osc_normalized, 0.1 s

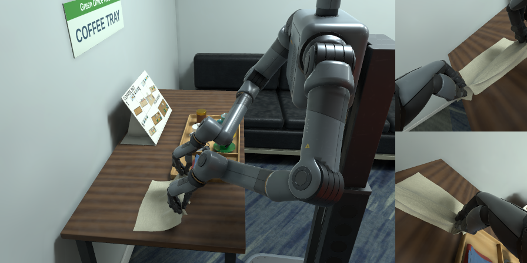R 498 0 102, 0 2 -100, 100 4 0, 0, tips 16 37 124, 24 52 125, 6 53 125, -13 48 121. L 462 207 115, 0 -2 -100, -100 -4 0, 0, tips 16 -39 125, 24 -55 125, 6 -53 125, -13 -47 121. Base. Camera 260 1018 868, 15 -86 -49, -99 -16 -2

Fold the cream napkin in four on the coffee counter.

[-0.027, -0.001, -0.029, 0.000, 0.000, 0.000, 1.00, 0.000, 0.000, 0.000, 0.000, 0.000, 0.000, 0.000, 0.000, 0.000, 0.000, 0.000, 0.000, -0.034, 0.004, -0.033, 0.000, 0.000, 0.000, 1.00, 0.000, 0.000, 0.000, 0.000, 0.000, 0.000, 0.000, 0.000, 0.000, 0.000, 0.000, 0.000, 0.000, 0.000, 0.000]
